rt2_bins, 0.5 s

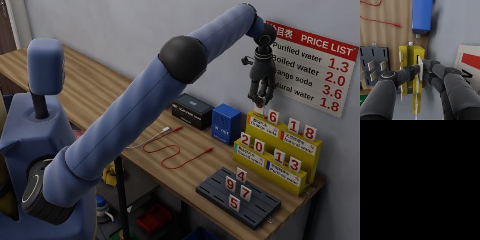R 817 72 1109, 7 6 -100, 82 56 10, 0, tips 0 -10 176, 15 11 178, -15 12 177. Base. Camera 289 -1149 1884, 15 82 -55, 98 -18 -1

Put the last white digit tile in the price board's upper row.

0 127 127 117 128 125 124 255 128 128 128 128 128 128 128 128 128 128 128 128
